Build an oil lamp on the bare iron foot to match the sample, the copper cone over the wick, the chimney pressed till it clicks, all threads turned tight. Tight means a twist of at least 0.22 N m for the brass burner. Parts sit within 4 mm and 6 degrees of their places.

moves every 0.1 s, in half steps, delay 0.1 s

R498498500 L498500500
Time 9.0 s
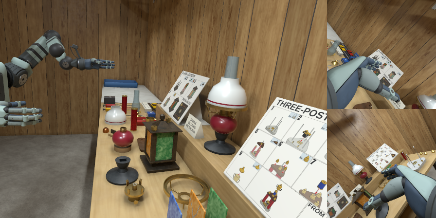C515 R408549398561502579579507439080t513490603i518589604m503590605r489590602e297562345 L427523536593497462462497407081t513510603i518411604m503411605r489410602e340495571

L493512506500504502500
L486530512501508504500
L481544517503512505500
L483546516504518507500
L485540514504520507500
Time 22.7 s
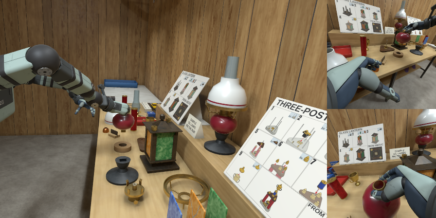C515 R457577511504555584600500495016t512518604i513557605m505538553r491536547e409516415 L385603569509557419401500489081t513510603i518411604m503410605r489410602e293555583

R500476492
R502452483
R504432464500498500500
R505428443498498500500
R510430421498498500500
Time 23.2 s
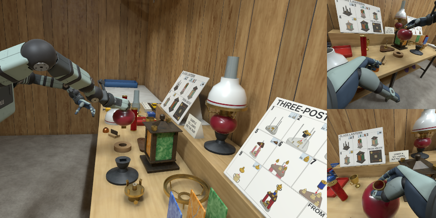C515 R457568507503555584600501496016t512518604i513557605m505538553r491536547e406509408 L385603569509557419401500489081t513510603i518411604m503410605r489410602e292555583

R515438408498498500500
R517454399498496500500
R517472393498496500500
R515494391498496500500
R515510393
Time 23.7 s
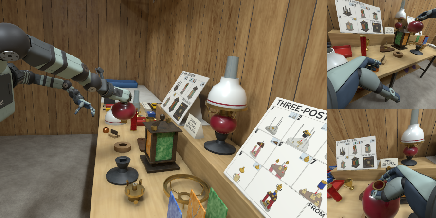C515 R462556482501556583600501498016t512518604i513557605m505538553r491536547e399505385 L385603569509557419401500489081t513510603i518411604m503410605r489410602e293555583

R516530395498496500500
R515544402
R513558408498498500500
R511564419498498500500e495550454
R509562436
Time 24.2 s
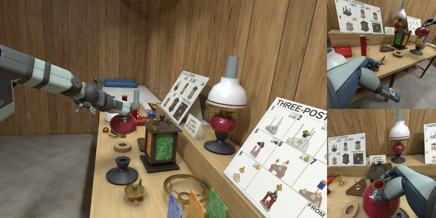C515 R466568457499558581600501500016t512518604i513557605m505538553r491536547e395516368 L385603569509557419401500489081t513510603i518411604m503410605r489410602e293555583

R507556451500498500500t504517496r500501499
R503544470
R499532488
R499514496
R498504499
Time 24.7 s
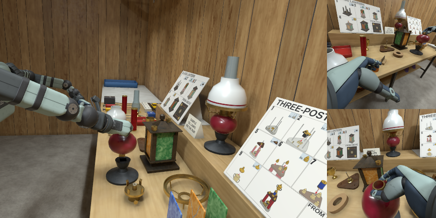C515 R467581448497558581600502502016t514518604i513557605m505538553r491537547e396522365 L385603569509557419401500489081t513510603i518411604m503410605r489410602e293555583

hold
hold
hold
hold
hold
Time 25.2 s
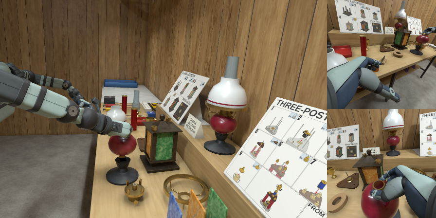C515 R467581448498558581600502502016t514518604i513557605m505538553r491537547e396522366 L385603569509557419401500489081t513510603i518411604m503410605r489410602e293555583

hold
hold
Rt501517496
hold
hold
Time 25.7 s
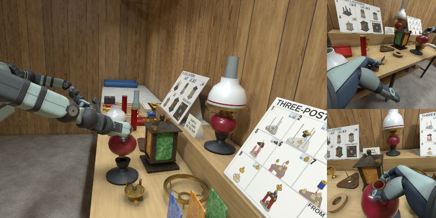C515 R467581448498558581600502502016t514518604i513557605m505538553r491537547e396522366 L385603569509557419401500489081t513510603i518411604m503410605r489410602e293555583

R498500499498500499500
R500504500495500495500
R500506500495500495500
R500508498495500495500
R498508499495500497500
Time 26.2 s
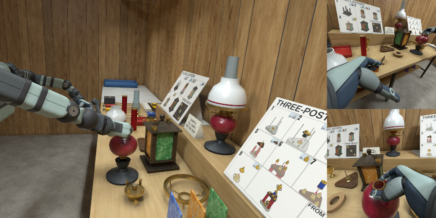C515 R468582448499561579600499502016t513518604i513557605m505538553r491537547e397522366 L385603569509557419401500489081t513510603i518411604m503410605r489410602e293555583

R498510499
R498510499
R499510496
R500508498
R498508499
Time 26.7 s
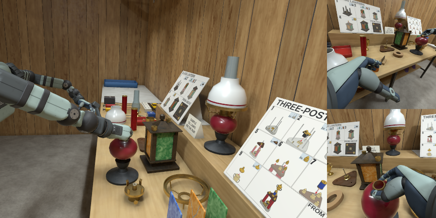C515 R468585448500562578600498502016t513518604i513557605m505538553r491537547e398523367 L385603569509557419401500489081t513510603i518411604m503410605r489410602e293555583

R498508499
R497510497
R498510499
R498508499
R498506499
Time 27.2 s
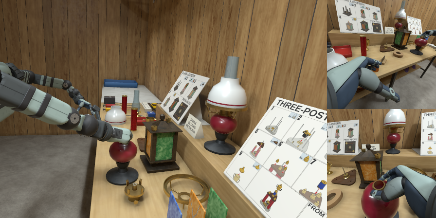C515 R468588448500562578600498502016t513518604i513557605m505538553r491537547e399524368 L385603569509557419401500489081t513510603i518411604m503410605r489410602e293555583

hold
hold
R498504499
hold
R498498499
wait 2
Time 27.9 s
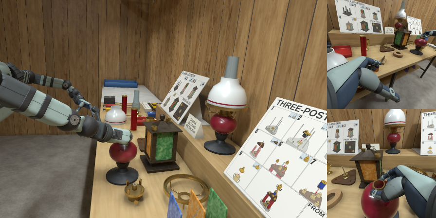C515 R468589448500562578600498502016t514518604i513557605m505538553r491537547e399524368 L385603569509557419401500489081t513510603i518411604m503410605r489410602e293555583

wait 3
Rt500510498i501490498
Rt500502500i500498500
R497498497t500499500i500501500
hold
Rt500499500
R499496496t500499500i500501500
R499486486t500496500i500504500
R499474471t499492500i500509500m500499504r500498503
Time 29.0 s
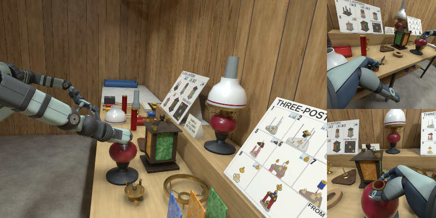C515 R468588447500562578600498502021t514515605i513561605m505538553r491537547e398524367 L385603569509557419401500489081t513510603i518411604m503410605r489410602e293555583

R497458455t499489500i500511500m500499506r500497505
R498450447t499490500i500511500m500499506r500498506
R498452449t500494500m500500505r500499505
R500460459t500498500r500500504
R500478475m500500502
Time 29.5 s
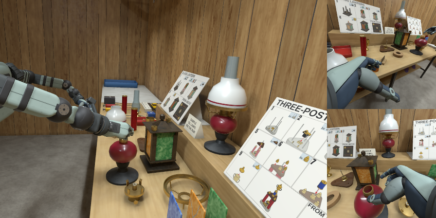C515 R467577436500562578600498502039t513504605i513574606m505536561r491534554e389521359 L385603569509557419401500489081t513510603i518411604m503410605r489410602e293555583

hold
Rm500500501r500500501
hold
hold
B506496500
R498498499 B515488500
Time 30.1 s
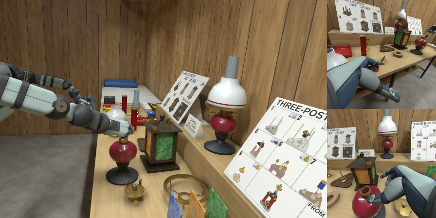C515 R468576435500562578600498502039t513504605i513574606m505536562r491534555e389521358 L385603569509557419401500489081t513510603i518411604m503410605r489410602e294555583

B526479500
B536471499
B544466499
B549462499
B550460499
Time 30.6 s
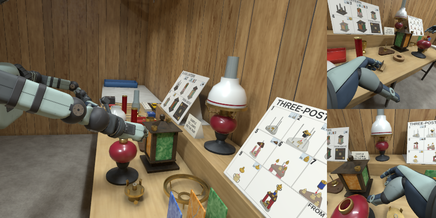C515 R488576425500562578600498501039t513504605i513574606m505536562r491534556e411521348 L405603560509558419401500489081t513510603i518411604m503410605r489410602e316555573

R494496501500500498500 B550460499
B547463499
B542467499
B534473499
B524481500
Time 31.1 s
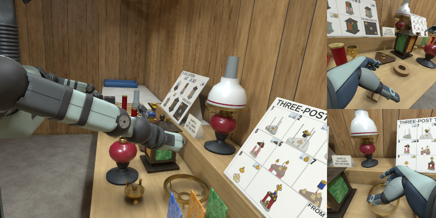C515 R516576412500562578600498501039t513504605i513574606m505536562r491534556e438521335 L434603547509558419401500489081t513510603i518411604m503410605r489410602e343555561

B513490500
hold
hold
hold
hold
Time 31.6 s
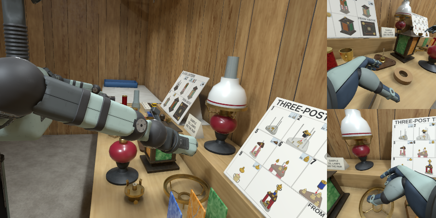C515 R520575410501562578600497501039t513504605i513574606m505536562r491534556e441521334 L438603545509557419401500489081t513510603i518411604m503410605r489410602e347555559

hold
hold
hold
hold
hold
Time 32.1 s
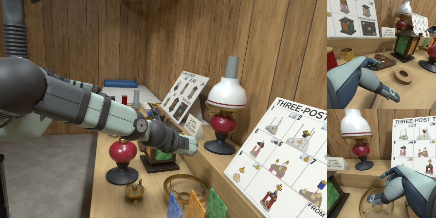C515 R521576410501562578600498501039t513504605i513574606m505536562r491534556e441521334 L439603545509557419401500489081t513510603i518411604m503410605r489410602e347555559

hold
hold
Rt500498500i501503500m500500504
Rt500494500i503508500m499503518
Rt500489500i505512500m499521536
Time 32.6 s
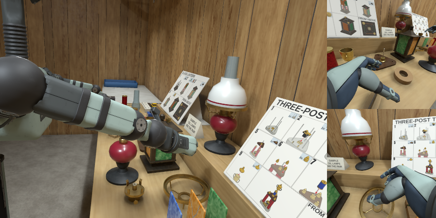C515 R521576410501562578600498501040t513503605i513576606m505536565r491534556e441521334 L439603545509557419401500489081t513510603i518411604m503410605r489410602e347555559

Rt500488499i505509500m500541537
Ri504507499m501549524
Rt500496499m501532507
Rm501518500
hold
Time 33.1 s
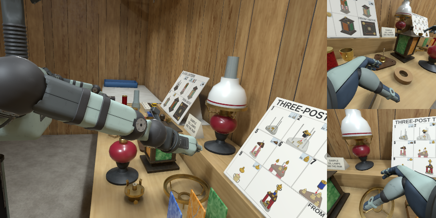C515 R521576410501562578600498501080t513490603i519589605m505585605r491534556e441521334 L439603545509557419401500489081t513510603i518411604m503410605r489410602e347555559

R500500498t500501500i501498500m500498500
R511500495496504501500t500504501i500495501m500491500
R525502492490510502500t500508501i500492501m500488500
R531506491485516506500t500510501i500491501m500489500
R533508490481520509500t500511500i500489500m500489500
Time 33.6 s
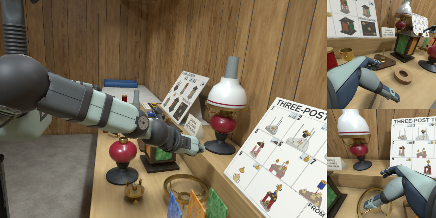C515 R525576409503566575600499496072t513496604i520582605m505579605r491534556e444518337 L439603545509557419401500489081t513510603i518411604m503410605r489410602e347555559

R535506490478524510500t500511500i500489500m500489500
R536508489476524510500t500511500i500490500m500489500
R535514490476526512500t500511500i500490500m500489500
R533520490477526514500t500511500i500490500m500490500
R529524491479526515500t500510500i500489500m500495500
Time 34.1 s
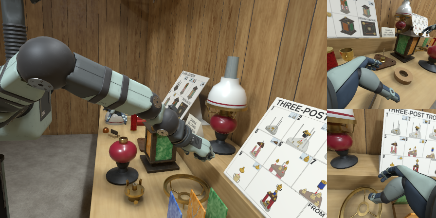C515 R534580406510580559596506474039t513512605i520566606m505562605r491534556e451510352 L439603545509557419401500489081t513510603i518411604m503410605r489410602e347555559

R525528492479526517500t500508500i500494500m500496500
R521534493479526517500t500503500i500496500
R517536494479526517500i500498500m500499500
R513540495482526519500t500505499i500496499m500496499r500500499
R509540496482526521500t500502500i500499500m500499500r501500500
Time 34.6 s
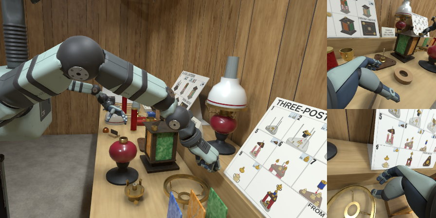C515 R541589404509591541586514451024t513520605i520557606m505557605r491534556e459511371 L439603545509557419401500489081t513510603i518411604m503410605r489410602e347555559

R507540496482524521500m500501500r501500500
R507540496484524520500m500502500r500500501
R505540497488522519500m500501500
R501538498490520517500
R500536498493514512500
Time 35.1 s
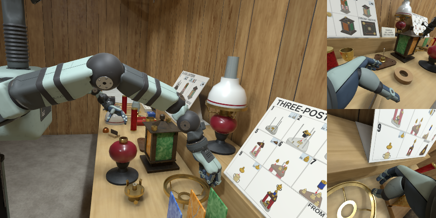C515 R542599404499596528570521432022t513522605i520556606m505557605r492534556e465521389 L439603545509557419401500489081t513510603i518411604m503410605r489410602e347555559

R500534498496510507500
R498520499
hold
R497498497500500500500
hold
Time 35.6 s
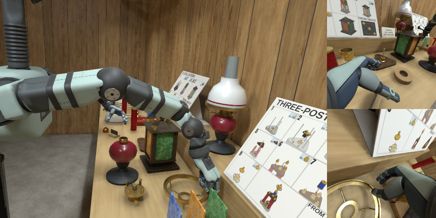C515 R542605404496596526565522427022t513522605i520556606m505557605r492534556e466526393 L439603545509557419401500489081t513510603i518411604m503410605r489410602e347555559

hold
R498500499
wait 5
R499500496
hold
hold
